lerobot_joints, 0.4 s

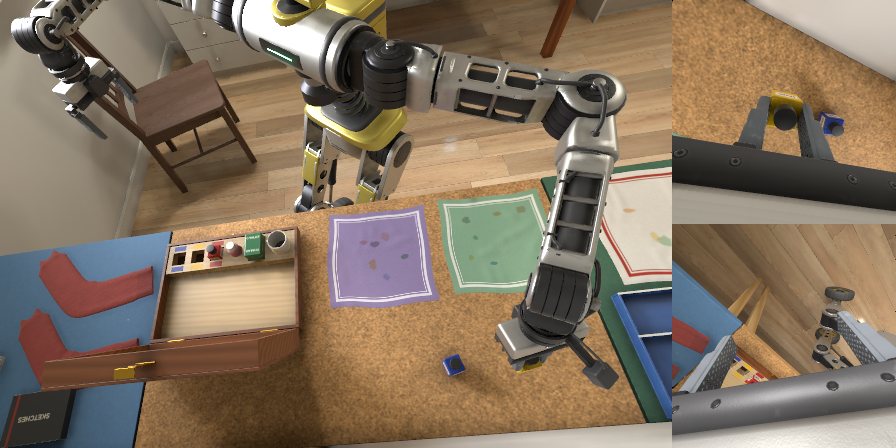R joints 130 68 -120 106 -74 94 -73, 400 -340 270, 0 0 -100, -95 -31 0, 110. L joints 93 113 -100 95 78 -72 42, 246 658 132, 14 22 -97, 85 -53 0, 31. Torso joints 404. Base. Camera 451 545 793, -26 -42 -87, -66 73 -16
{"right_j1.pos": 130.2, "right_j2.pos": 67.5, "right_j3.pos": -119.5, "right_j4.pos": 106.2, "right_j5.pos": -73.7, "right_j6.pos": 94.0, "right_j7.pos": -72.9, "right_grip.pos": 100, "left_j1.pos": 93.5, "left_j2.pos": 113.2, "left_j3.pos": -100.0, "left_j4.pos": 94.6, "left_j5.pos": 78.1, "left_j6.pos": -71.6, "left_j7.pos": 41.6, "left_grip.pos": 28, "t1.pos": 403.9, "forward.pos": 0.0, "left.pos": 0.0, "turn_left.pos": 0.0}

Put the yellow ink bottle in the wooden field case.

{"right_j1.pos": 130.2, "right_j2.pos": 67.6, "right_j3.pos": -119.6, "right_j4.pos": 106.2, "right_j5.pos": -73.8, "right_j6.pos": 93.9, "right_j7.pos": -72.9, "right_grip.pos": 100, "left_j1.pos": 92.5, "left_j2.pos": 111.8, "left_j3.pos": -100.1, "left_j4.pos": 111.1, "left_j5.pos": 76.0, "left_j6.pos": -72.4, "left_j7.pos": 46.0, "left_grip.pos": 20, "t1.pos": 404.5, "forward.pos": 0.0, "left.pos": -0.1, "turn_left.pos": 0.0}
